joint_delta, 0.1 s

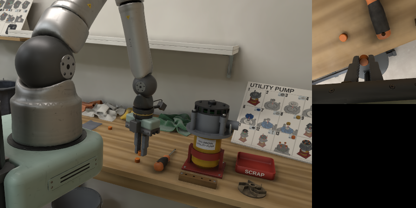R joints -13 40 -21 138 75 14 -70, 364 -41 71, 0 0 -100, -15 -99 0, 17. Torso joints 583. Base. Camera -325 -480 448, 84 48 -25, 51 -86 7

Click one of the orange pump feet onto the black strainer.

R389446360502336587685483 B500500500
